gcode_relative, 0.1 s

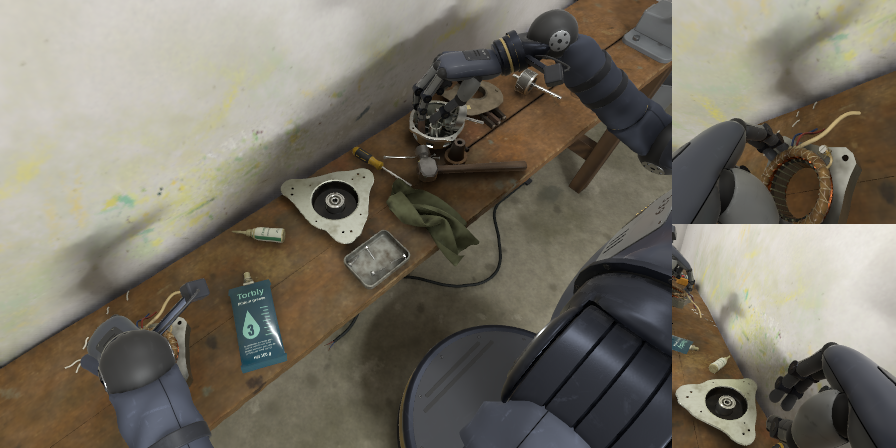R 480 -89 203, 15 48 -87, 63 62 46, 10, tips 15 34 125, 24 60 126, 7 59 126, -10 40 66, -22 39 60. L 483 506 114, 1 0 -100, -96 -29 -1, 78, tips 15 0 125, 24 -94 125, 6 -93 125, -10 -40 59, -21 -41 53. Base. Camera 137 405 783, 41 -33 -85, -66 -75 -3

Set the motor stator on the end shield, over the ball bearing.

T1 G91 G1 X0.0 Y0.0 Z0.0 A0.0 B0.0 C0.0 S10.7
T2 G91 G1 X2.3 Y-19.0 Z5.3 A0.0 B0.0 C0.0 S63.6
